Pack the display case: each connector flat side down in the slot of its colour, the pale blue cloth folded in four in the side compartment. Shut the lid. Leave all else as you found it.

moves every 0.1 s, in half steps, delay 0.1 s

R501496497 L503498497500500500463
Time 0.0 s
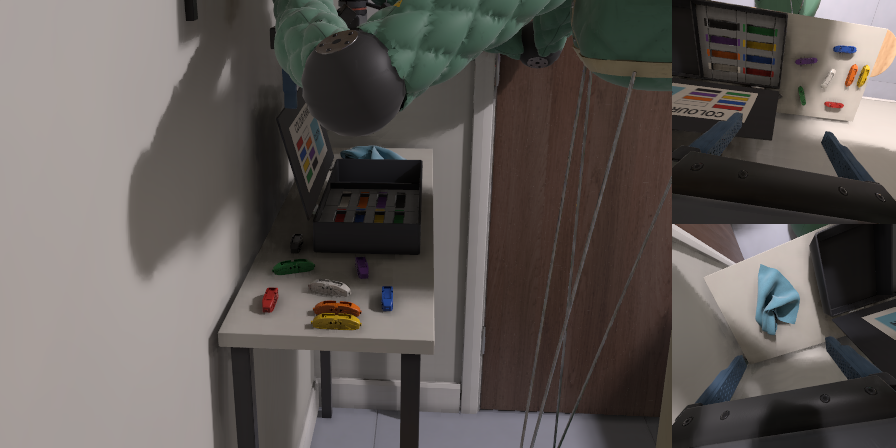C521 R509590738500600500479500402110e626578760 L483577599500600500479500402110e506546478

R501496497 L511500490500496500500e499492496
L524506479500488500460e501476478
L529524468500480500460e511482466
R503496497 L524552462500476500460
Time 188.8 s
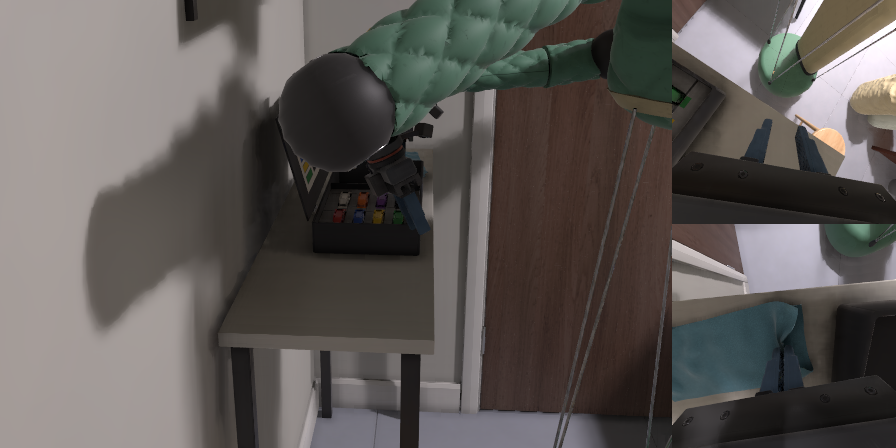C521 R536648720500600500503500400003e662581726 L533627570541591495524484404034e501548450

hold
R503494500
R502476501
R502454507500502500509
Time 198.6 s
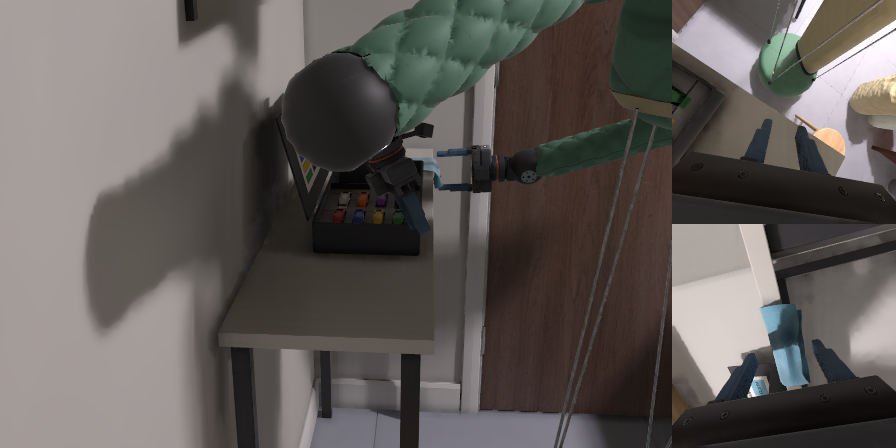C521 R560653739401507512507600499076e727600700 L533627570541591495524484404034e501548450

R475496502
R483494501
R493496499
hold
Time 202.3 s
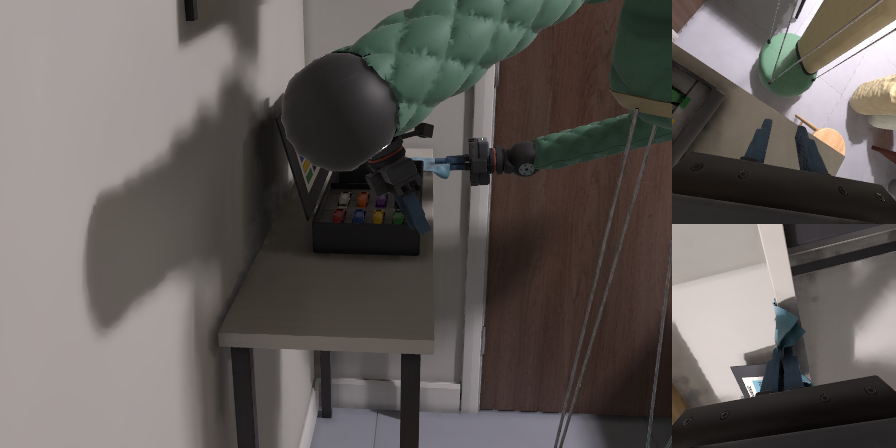C521 R559648739401509512509600499003e727598701 L533627570541591495524484404034e501548450

R490444502498500475500
R490448499496500473500
R490454499496500471500
R486454501497500466500e470414582
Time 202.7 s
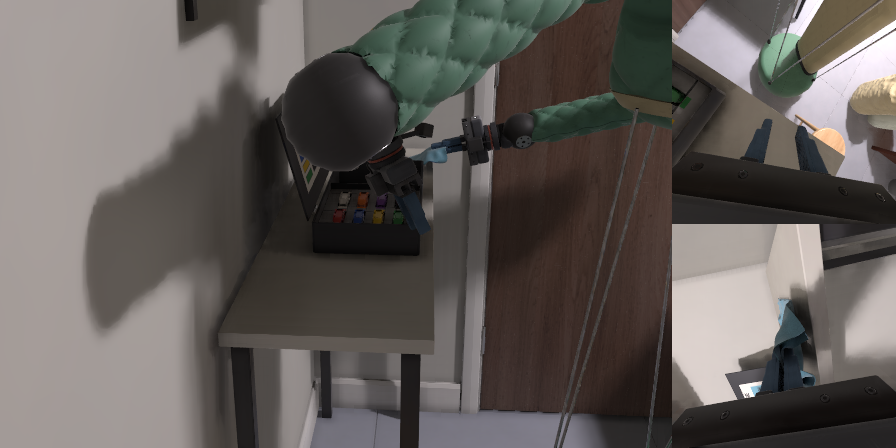C521 R556638739404525512525597497003e728588712 L533627570541591495524484404034e501548450

R485450503497500463500e462414580
R483446501495498462500e455416575
R486450498495498465500e453424565
R488458498498498472500
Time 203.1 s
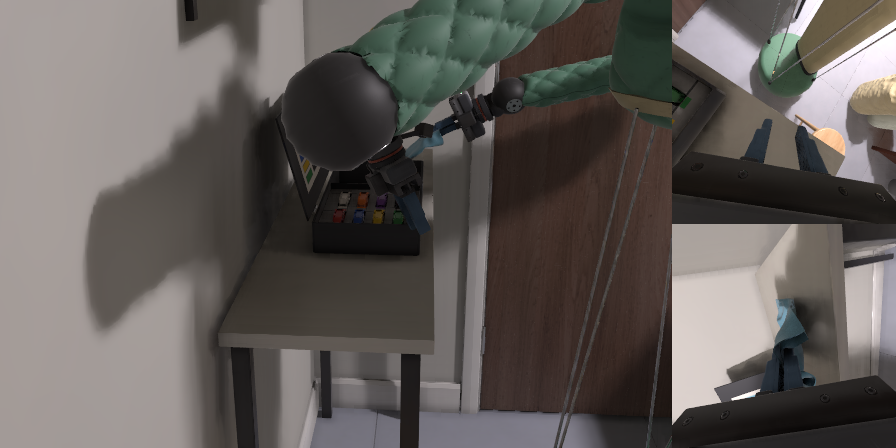C521 R553629740413548511548588494003e724572726 L533627570541591495524483404034e501548450

R494472498498500480500
R498482499499500489500
hold
hold
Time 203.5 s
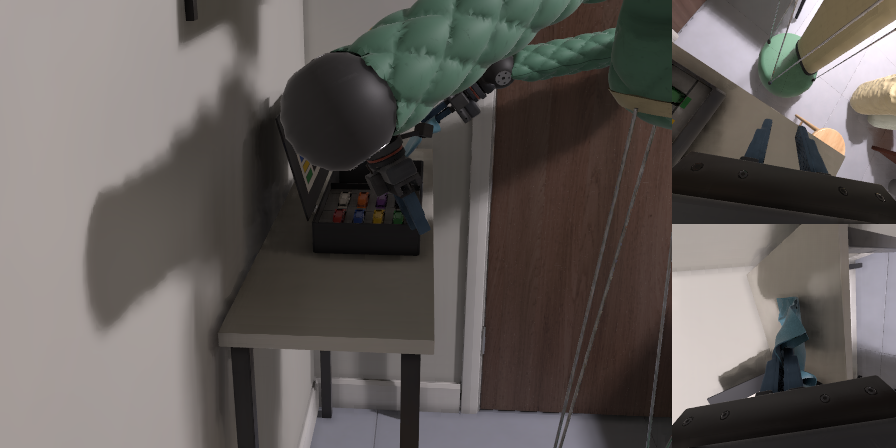C521 R551623740421561510560579493003e718563733 L533627570541591495524484404034e501548450

hold
hold
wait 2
R494482498499500492500
R486466498498500480500
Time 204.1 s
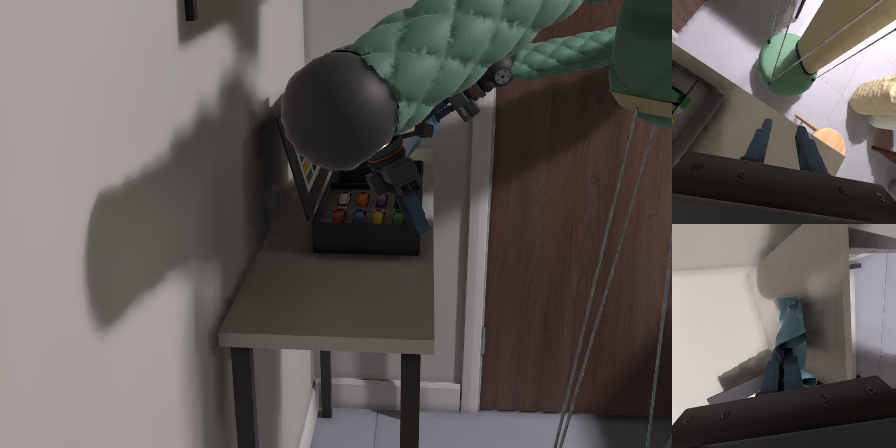C521 R551623740421561509561579493003e718563733 L533627570541591495524484404034e501548450

R476446498498500472500
R471438497495500465500
R470430496497500461500
R470426496495498459500
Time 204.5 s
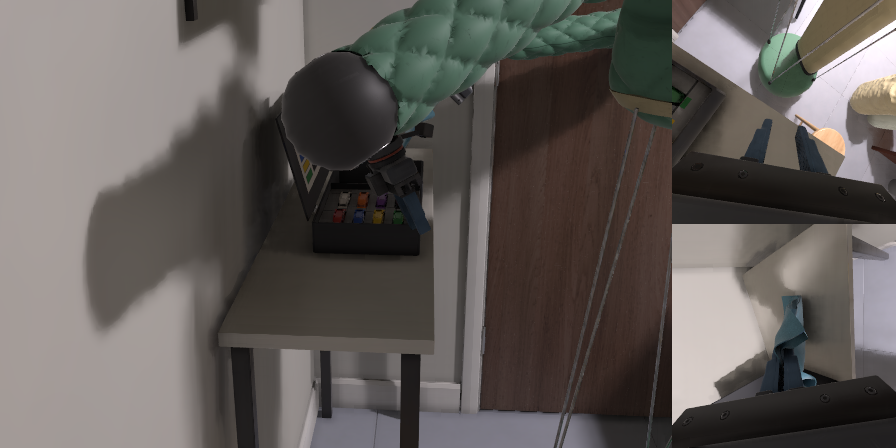C521 R547614740433574508573567491003e709558739 L533627570541591495524483404034e501548450

R474426491495498459500
R477426486495500459500
R480418478498500459500
R483414470498500459500
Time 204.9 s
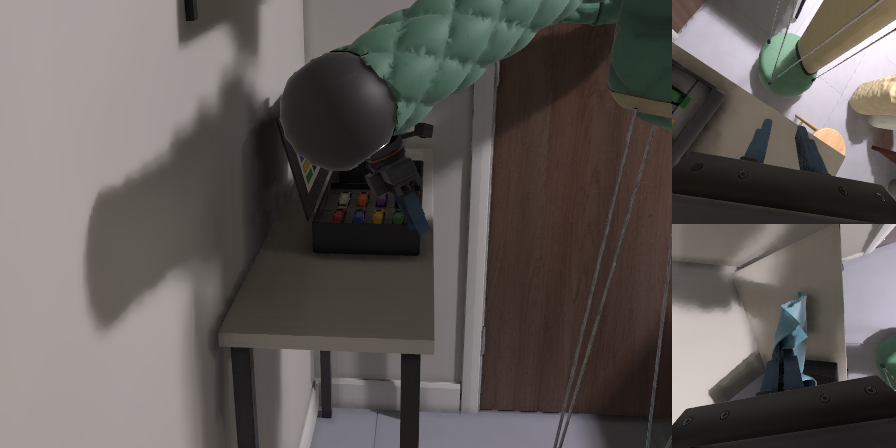C521 R541600739456590505589544489003e691550744 L533627570541591495524483404034e501548450

R485412462495500459500
R489418454495500462500
R490430440497500466500e401462500
R492450425498500475500
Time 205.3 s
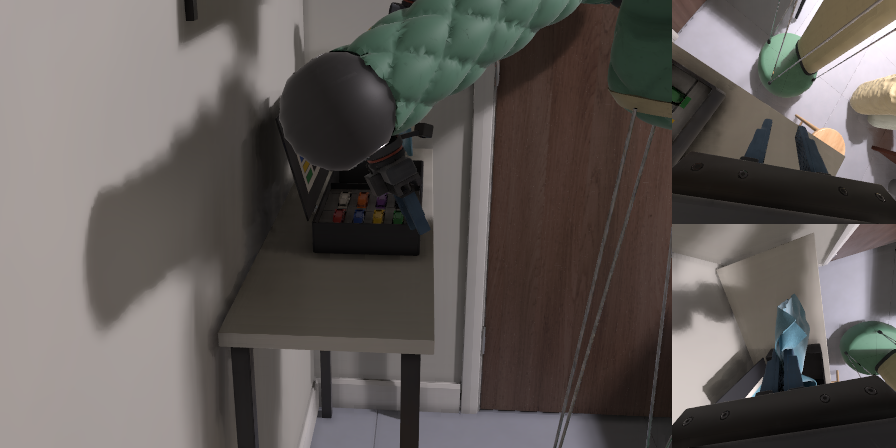C521 R537585733480598502597521489003e672541747 L533627570541591495524484404034e501548450

R493472415497500485500
R495486410499500492500
R496496411
R496498408498500496500
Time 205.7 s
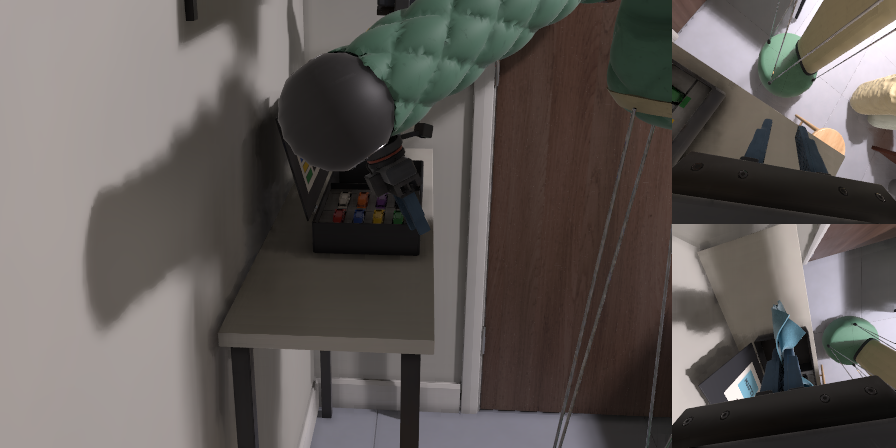C521 R534577715496600501599504488003e659538746 L533627570541591495524484404034e501548450

R496498411498500496500
R496498411498500496500
R497498414498500496500
R500502419498500496500
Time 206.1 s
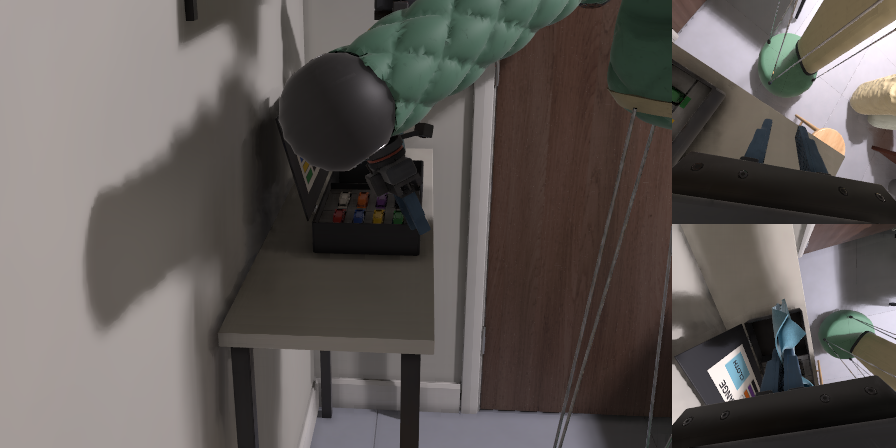C521 R533577697498600500599502488003e650541743 L533627570541591495524484404034e501548450

R508510441500500497500
R515522460
R520528480
R522528492
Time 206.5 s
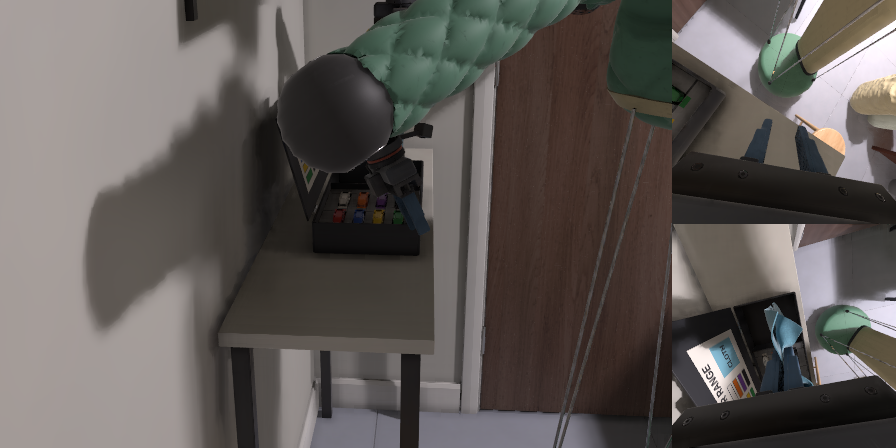C521 R533579683500600500599500488003e644545740 L533627570542591495524484404034e501548450

R517518499
R508508499
hold
hold
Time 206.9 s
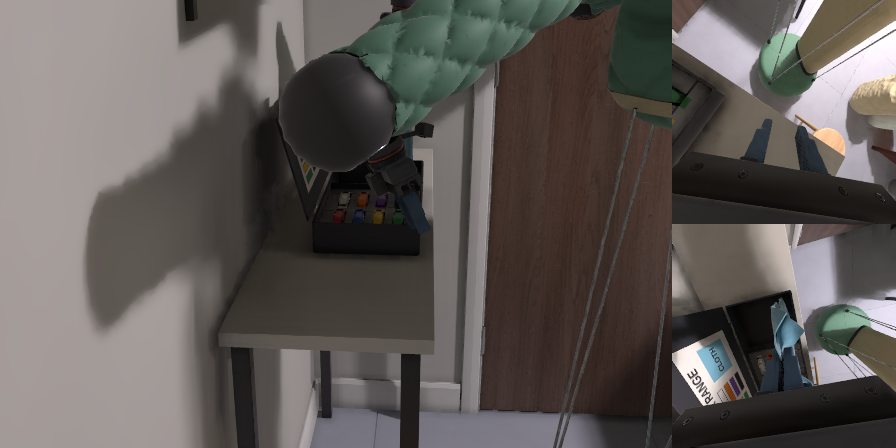C521 R536584682500600500599500488003e646547740 L533627570541591495524484404034e501548450

hold
hold
hold
hold
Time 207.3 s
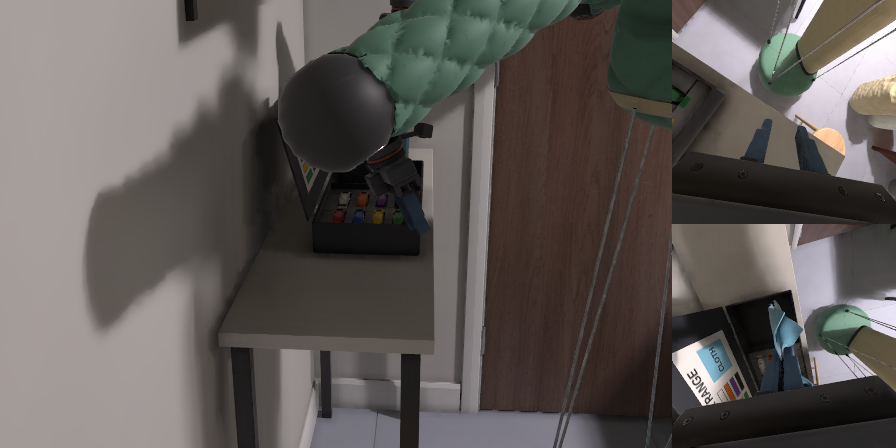C521 R535584682500600500599500488003e646547740 L533627570541591495524484404034e501548450

R504496501
R506496502
hold
hold
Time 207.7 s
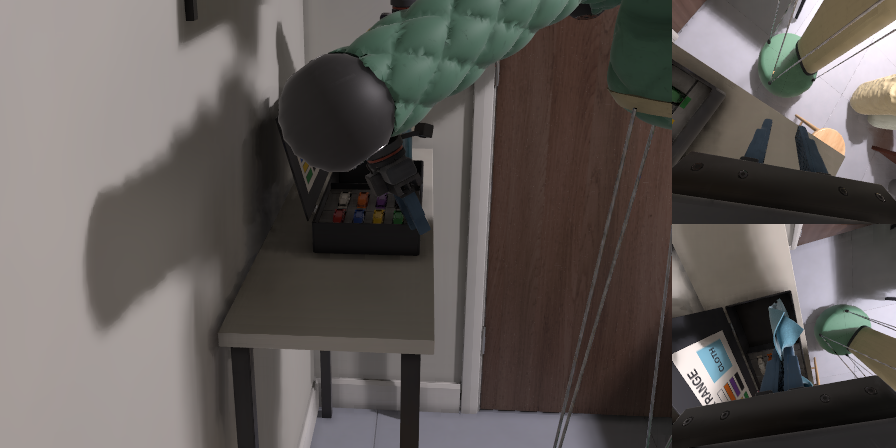C521 R536584683500600500599500488003e647547740 L533627570541591495524484404034e501548450

hold
hold
hold
hold
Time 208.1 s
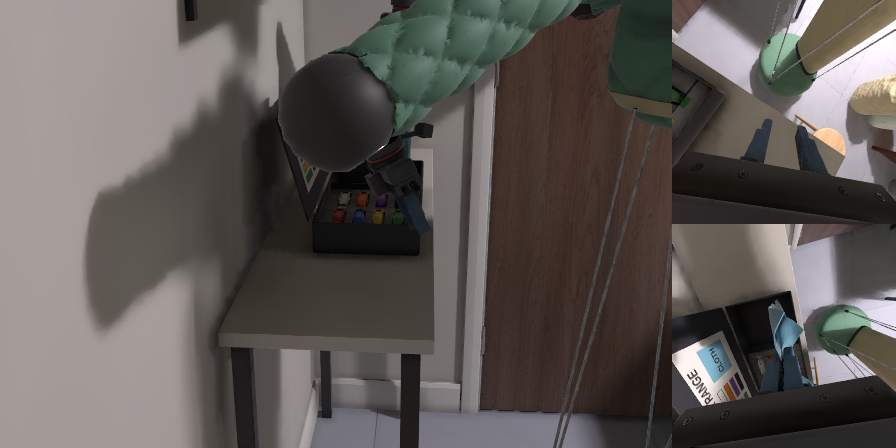C521 R536584683500600500599500488003e647547740 L533627570541591495524484404034e501548450

hold
hold
hold
hold
